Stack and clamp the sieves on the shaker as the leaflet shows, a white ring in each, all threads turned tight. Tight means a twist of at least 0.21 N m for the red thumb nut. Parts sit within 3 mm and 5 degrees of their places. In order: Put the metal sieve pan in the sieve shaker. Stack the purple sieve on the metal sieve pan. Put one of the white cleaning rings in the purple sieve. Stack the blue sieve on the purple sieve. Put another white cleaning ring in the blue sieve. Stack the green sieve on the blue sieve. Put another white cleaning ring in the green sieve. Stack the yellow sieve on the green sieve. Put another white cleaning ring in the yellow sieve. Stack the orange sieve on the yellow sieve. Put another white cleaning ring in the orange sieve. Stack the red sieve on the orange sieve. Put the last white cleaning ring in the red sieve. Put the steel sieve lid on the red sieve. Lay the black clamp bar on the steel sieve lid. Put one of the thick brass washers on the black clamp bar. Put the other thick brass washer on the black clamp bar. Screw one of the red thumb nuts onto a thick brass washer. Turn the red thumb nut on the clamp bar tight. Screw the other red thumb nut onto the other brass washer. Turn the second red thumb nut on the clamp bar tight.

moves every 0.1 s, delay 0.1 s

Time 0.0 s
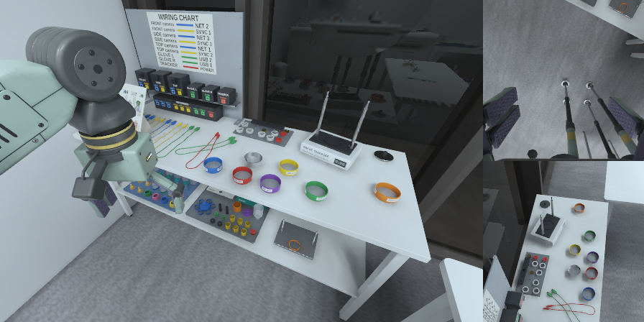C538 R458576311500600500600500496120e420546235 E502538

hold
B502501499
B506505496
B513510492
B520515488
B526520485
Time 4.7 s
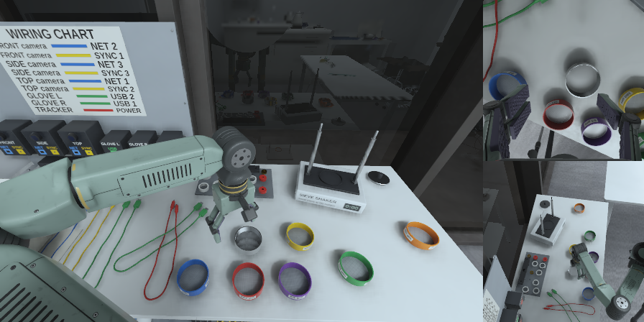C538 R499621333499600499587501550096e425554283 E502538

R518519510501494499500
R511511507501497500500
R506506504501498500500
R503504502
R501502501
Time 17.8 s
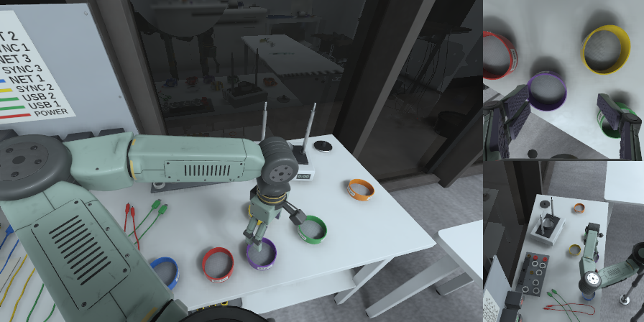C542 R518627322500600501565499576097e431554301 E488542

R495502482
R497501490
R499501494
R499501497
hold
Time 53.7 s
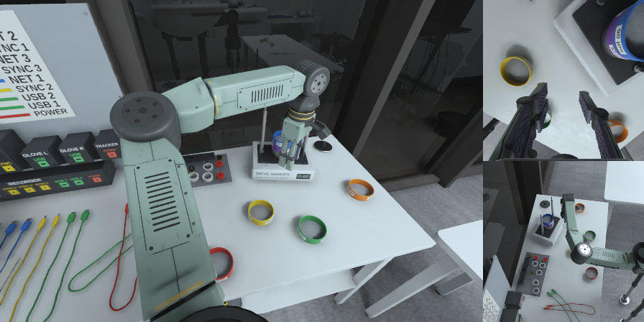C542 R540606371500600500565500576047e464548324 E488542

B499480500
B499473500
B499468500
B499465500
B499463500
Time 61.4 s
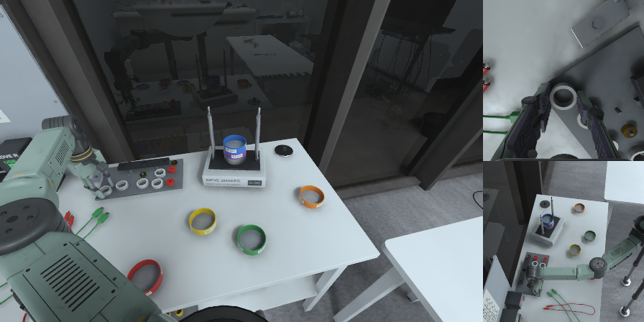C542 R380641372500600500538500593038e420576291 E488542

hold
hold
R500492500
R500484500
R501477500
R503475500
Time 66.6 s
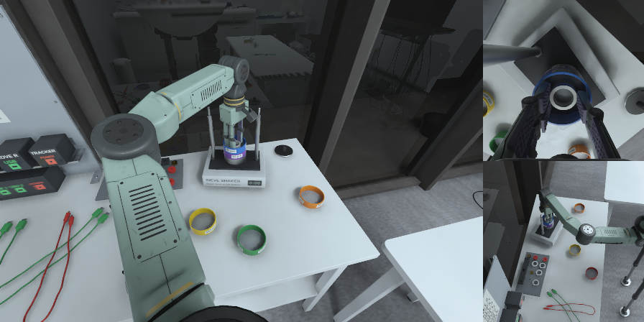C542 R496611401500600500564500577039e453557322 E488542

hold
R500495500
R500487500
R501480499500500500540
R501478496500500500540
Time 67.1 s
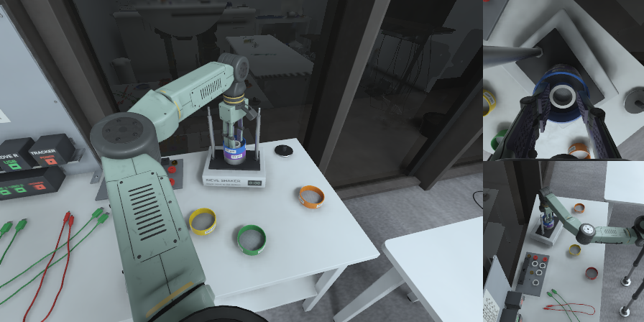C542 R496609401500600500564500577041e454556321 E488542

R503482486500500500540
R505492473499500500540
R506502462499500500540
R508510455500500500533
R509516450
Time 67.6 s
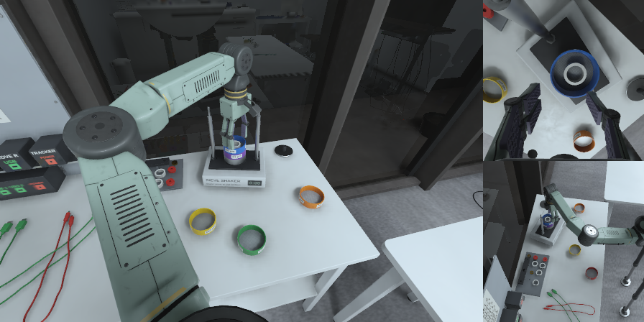C542 R498602390500600500564500577072e448551316 E488542

R509518450e476498477
R508520451e480498479
R509521450
R509521449
R509520450
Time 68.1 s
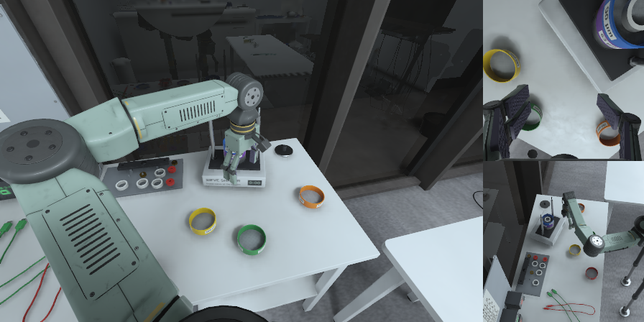C542 R503612362499600501564500577096e435549303 E488542

R509521450
R509521450
R508519454
R507516461
R506513469
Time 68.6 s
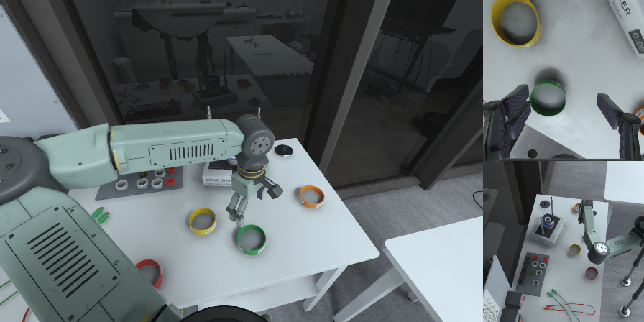C542 R508623336499600501564500577096e428550295 E488542

R504508480
R503505489
R501503494
R500501497
R500500499
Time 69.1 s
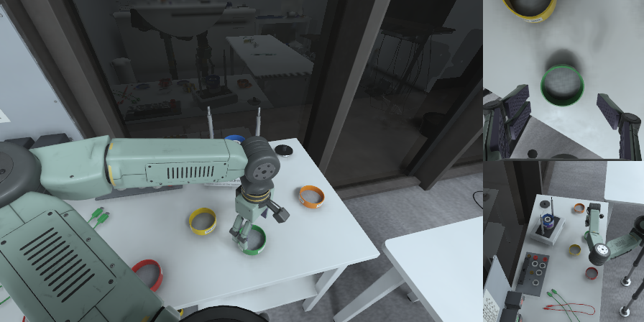C542 R510628325500600500564500577096e426551293 E488542

hold
hold
R500511500
R499522500
R499526500
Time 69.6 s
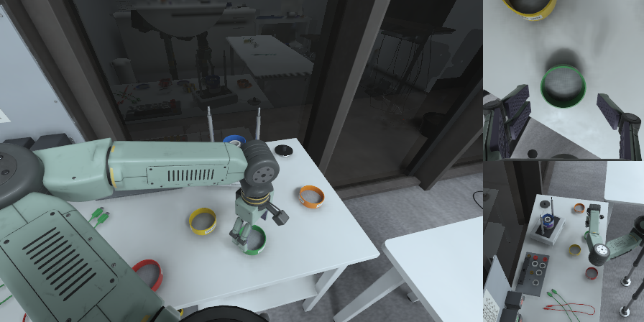C542 R510631325500600500564500577096e426552294 E488542

R500524500
R500519500
R500512500
R500505500
hold
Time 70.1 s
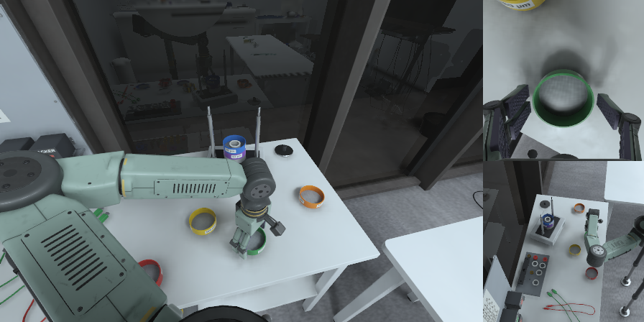C542 R509641325500600500564500577096e427557297 E488542

hold
R500500500500500500480
hold
hold
hold
hold
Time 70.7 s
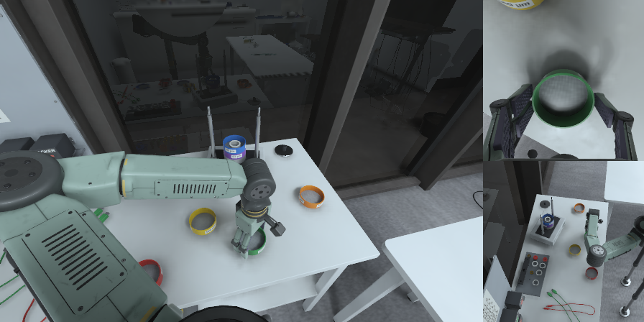C542 R509641325500600500564500576083e427557297 E488542

hold
hold
R500500500500500500494
hold
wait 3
R500492500
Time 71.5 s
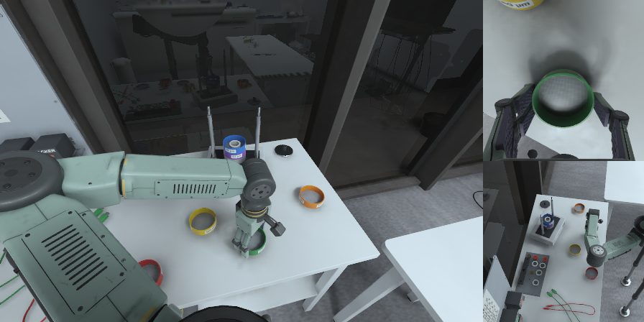C542 R509641325500600500564500576080e427557297 E488542

R500483500
R499475500
R499471502
R499470509
R497473518
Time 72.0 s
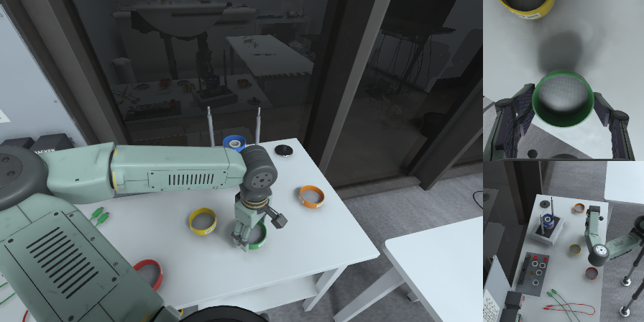C542 R509631325500600500564500577080e426552294 E488542

R495473530
R494472538
R493471542
R493472543e507510516
R492474544e509512519
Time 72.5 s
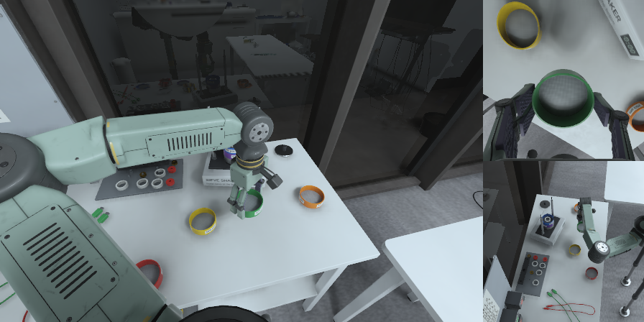C542 R506615342500600500564500576080e429548296 E488542

R492477545
R492479545
R492482547
R491487549
R491491550
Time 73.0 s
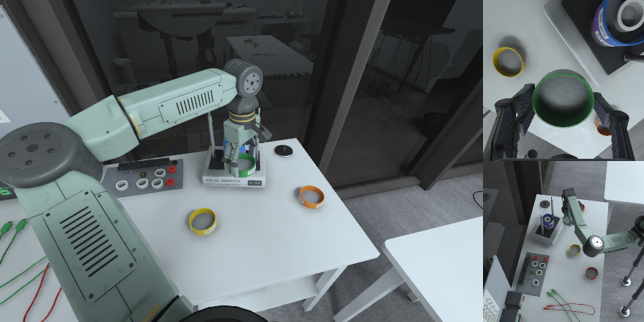C542 R502603367500600499565500576080e436551306 E488542

R491494550
R492497549
R493500542e525501519
R494501533e522498515
R495500523e515498509
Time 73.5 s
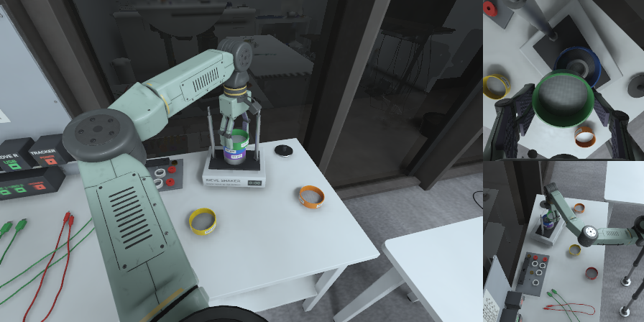C542 R498600393500600499565501576080e450552318 E488542

R497500514
R499500509
R500501505
hold
hold
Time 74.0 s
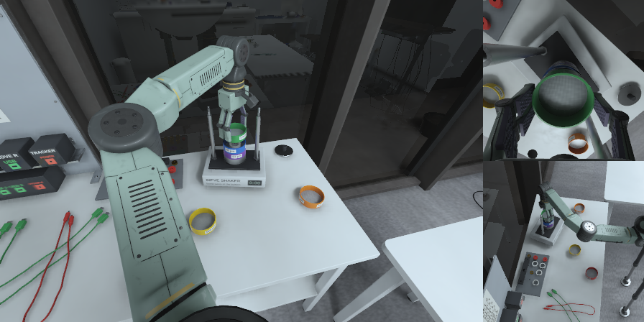C542 R496599401500600500564500576080e455552321 E488542

hold
R500506500
R500512500
R500513500
R500510500
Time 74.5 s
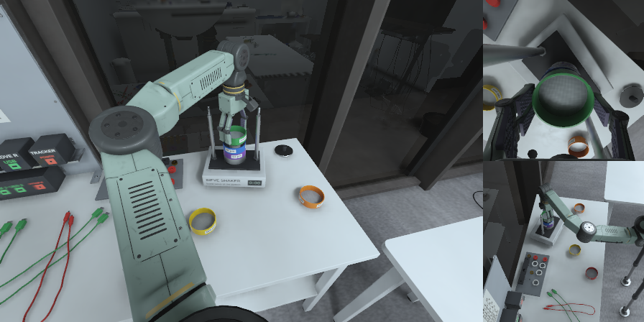C542 R496603401500600500564500577080e455553321 E488542

R500508500
R500506500
R500504500
hold
hold
R500501500500500500513
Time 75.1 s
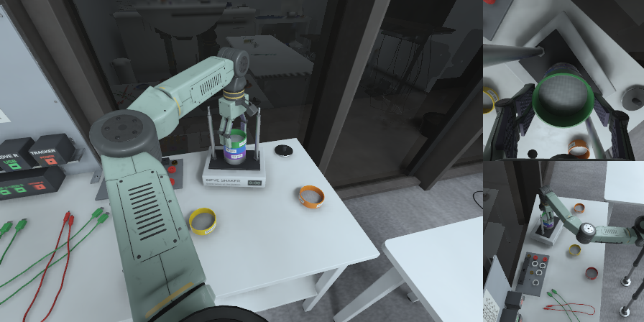C542 R496606401500600500564500577080e454555321 E488542

hold
hold
hold
hold
hold
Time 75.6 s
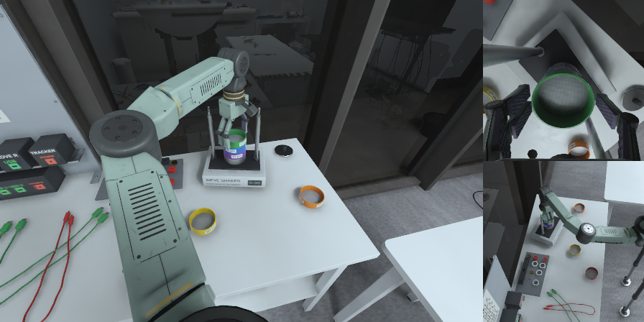C542 R496606401500600500564500577093e454555321 E488542

R500495500
R500487500
R499481498
R498480496
R491484488
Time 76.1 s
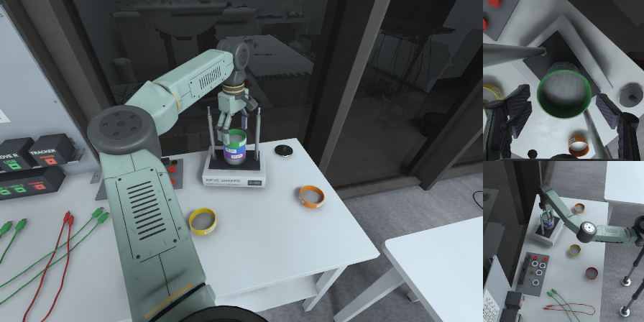C542 R496600400500600500564500576093e455553321 E488542

R483490476
R473496468499500500460
R465502467499500500460
R457508471499500500460
R453513478499500500460
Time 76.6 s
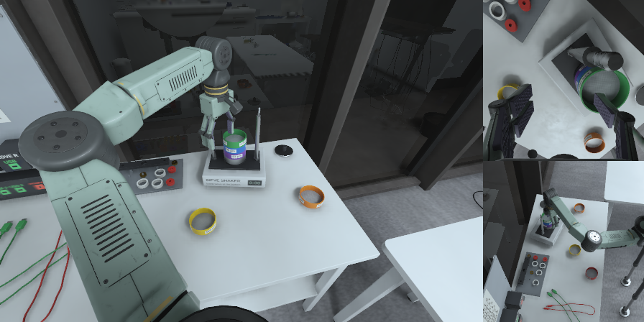C542 R482598386500600500564500576085e441549310 E488542

R451516487499500499466
R449518493
R449518496500500500500
R450518497
R451518498
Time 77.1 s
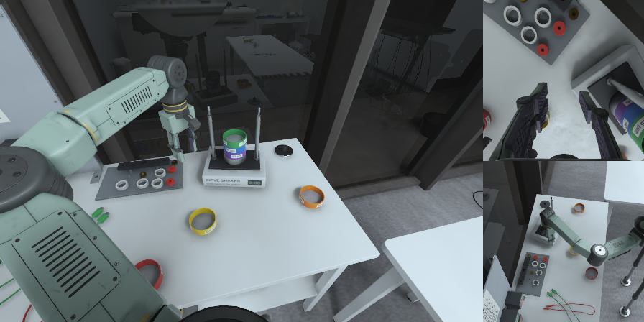C542 R455607380500600500565500576047e427555296 E488542

R450519499
R450519498
R450518498
R450519498
R450519498
